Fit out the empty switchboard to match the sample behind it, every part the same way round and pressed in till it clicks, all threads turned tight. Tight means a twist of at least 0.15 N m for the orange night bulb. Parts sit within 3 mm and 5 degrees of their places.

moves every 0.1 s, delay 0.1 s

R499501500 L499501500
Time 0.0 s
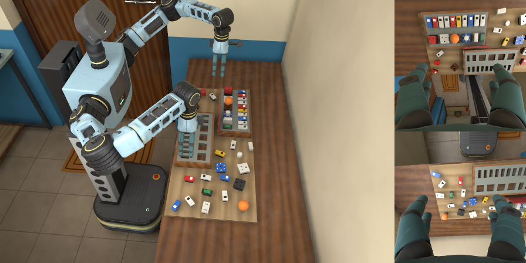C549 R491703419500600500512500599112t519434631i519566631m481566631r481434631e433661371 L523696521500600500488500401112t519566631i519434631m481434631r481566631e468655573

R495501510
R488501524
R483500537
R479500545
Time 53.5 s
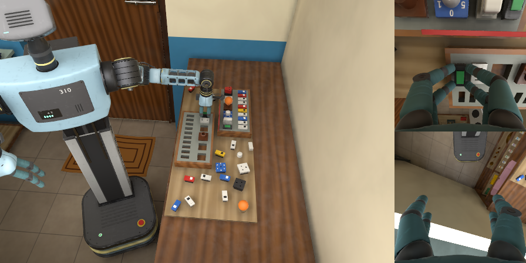C549 R373674353500600500595500532112t519434631i519566631m481566631r481434631e298626363 L508762510499600501494501400016t518516629i519484630m481484630r481516630e432701509

Lt500504500i500495500m500495500r500504500
Lt500507500i500493500m500493500r500507500
Lt500506502r500507501
Lt500504501i500496501m500496501r500505501
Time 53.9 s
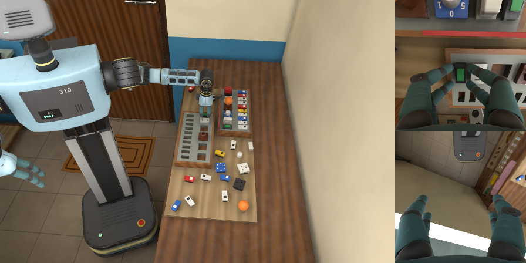C549 R373674353500600500595500532112t519434631i519566631m481566631r481434631e298626363 L508762510499600501494501400026t518521629i519479630m481479630r481520630e433700509

L499500500t500502501i500498501
L499494500
L500488500499500499500t500495500i500505500m500505500r500495500
L500489500t500489500i500512500m500512500r500489500
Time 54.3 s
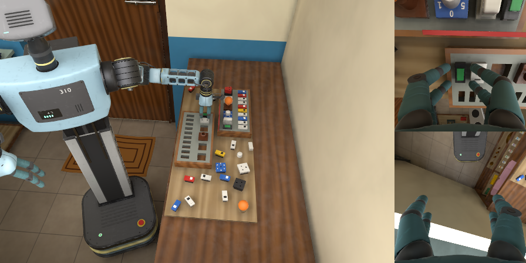C549 R373674353500600500595500532112t519434631i519566631m481566631r481434631e298626363 L508761510499600501494501400034t518525631i519475631m481475631r481525631e432700509

Lt500489500i500512500m500512500r500489500
Lt500495500i500505500m500505500r500495500
L500501500t500492497i500513495m500514495r500487495
L500502500t500496500i500504500m500504500r500496500
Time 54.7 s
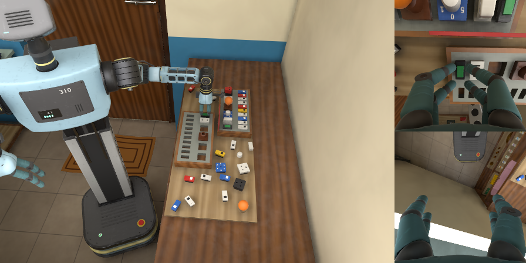C549 R373674353500600500595500532112t519434631i519566631m481566631r481434631e298626363 L508758510500600500494500400013t518515631i519485631m481485631r481515631e432699509

L500503500t500492497i500514494m500514494r500487495
L499503500t500482491i500527484m500527484r500474485
L499504500t500497499i500505498m500505498r500496498
L499511500t500496499i500506498m500508497r500493497
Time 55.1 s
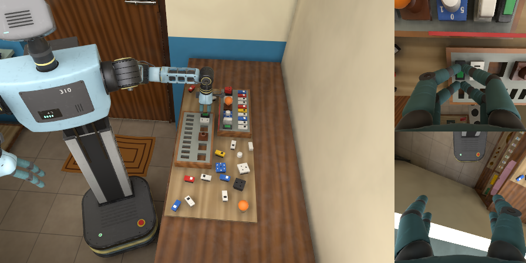C549 R373674353500600500595500532112t519434631i519566631m481566631r481434631e298626363 L508759510500600500494500400000t518507628i519496627m481495628r481506628e432700509

L500518500t500505502i500494503m500495502r500505502
L500519500t500503501i500497501m500498501r500501501
L500516500t500504502i500493503m500493503r500505503
L500514500t500501501i500491504
